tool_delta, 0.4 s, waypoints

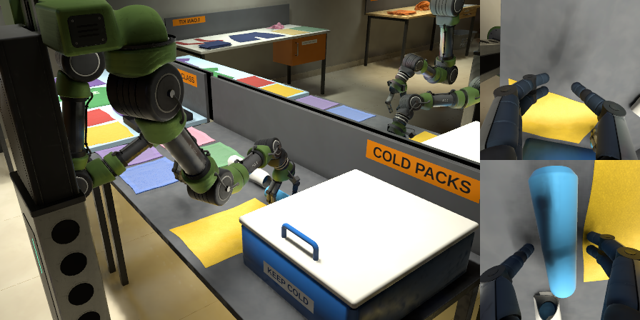R 130 814 1386, 0 100 0, -81 0 -58, 82, tips 0 -50 145, 12 49 147, -12 49 147. L -214 717 1408, 0 100 0, 67 0 74, 34, tips 0 26 146, 12 -25 146, -12 -25 147. Base. Camera 1644, -2 42 91, 100 4 0

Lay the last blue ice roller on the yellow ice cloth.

R500500500500500500479t500512500i500488500m500488500 L500500500500500500501t500500500i500500500m500500499 B500500500
